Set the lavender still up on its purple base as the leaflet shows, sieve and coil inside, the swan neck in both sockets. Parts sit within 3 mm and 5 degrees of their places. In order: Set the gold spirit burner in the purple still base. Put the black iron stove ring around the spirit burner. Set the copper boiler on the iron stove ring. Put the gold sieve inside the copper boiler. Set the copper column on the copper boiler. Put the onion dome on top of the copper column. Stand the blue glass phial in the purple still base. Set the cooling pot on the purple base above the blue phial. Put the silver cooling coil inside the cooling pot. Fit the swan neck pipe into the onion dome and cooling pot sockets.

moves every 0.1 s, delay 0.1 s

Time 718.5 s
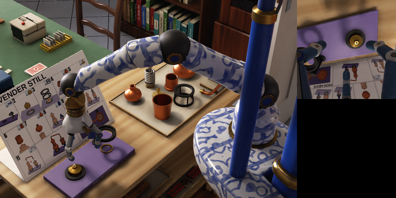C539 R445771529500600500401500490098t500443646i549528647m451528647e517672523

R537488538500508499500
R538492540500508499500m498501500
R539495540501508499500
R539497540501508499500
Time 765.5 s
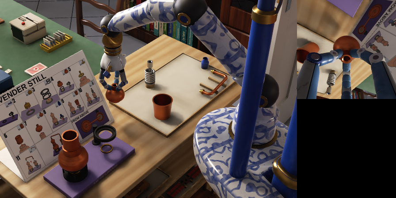C539 R467758588500600501424499565018t500483646i514508646m484509646e529660550

R479475454
R478475453
R478475453
R479476453
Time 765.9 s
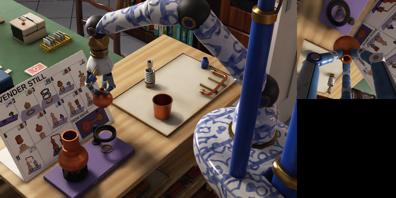C539 R458748568500600501424499565018t500483646i514508646m484509646e530658541

R479476453
R479477453
R478479453
R478481452
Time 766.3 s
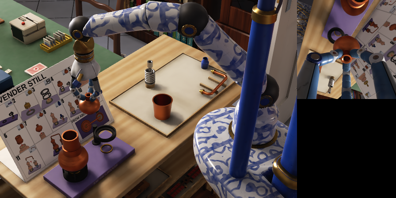C539 R449738548500600501424499565018t500483646i514508646m484509646e528659533

R478484451
R478490451
R480497455
R486509470
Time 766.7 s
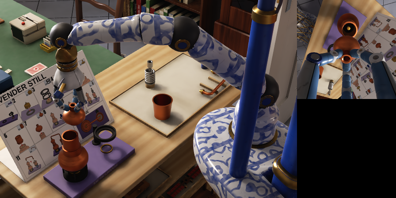C539 R439732527500600501424500565018t500483646i514508646m484509646e522666526

R493516485
R498512495
R500504499i486489491
hold
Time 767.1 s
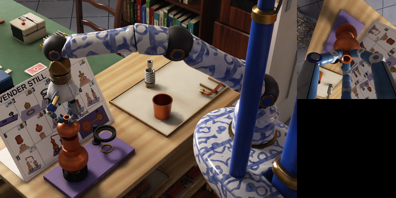C539 R437737521500600501424500565018t500483646i514508646m484509646e518671522

hold
hold
hold
R500501501499499499500
R501503501499499498500
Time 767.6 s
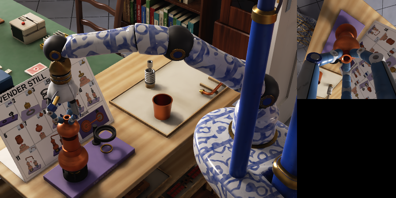C539 R437737521500600500424500565018t500483646i515508646m485509645e518671523

R501505501499500498500
R500505500
R500505500
R500505500
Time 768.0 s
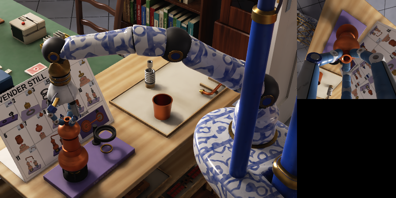C539 R437739521502600499424502565018t500483646i515508646m485509645e517672523

R501505500
R500504500
R500502500
hold
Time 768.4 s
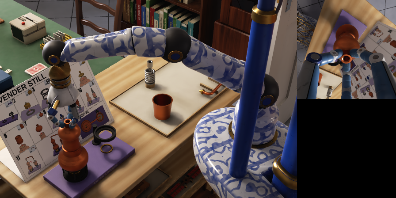C539 R437741521502600499424502565018t500483646i515508646m485508645e517673523

Rm515490491
hold
Rt500496499i502501499m498501499
Rt500491501i504502499m496503499
Rt500486503i504503499
Rt500486503i504503499m497503499
Rt500486502i505504500m495504500
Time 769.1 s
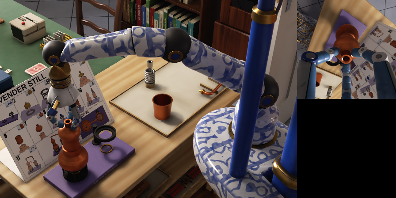C539 R437741521502600499424502565028t500474647i518509645m482510644e517673523

Rt500486502i507504502m493504502
Rt500486501i508505502m491504502
Rt500486500i508505502m491504502
Rt500486500i507504501
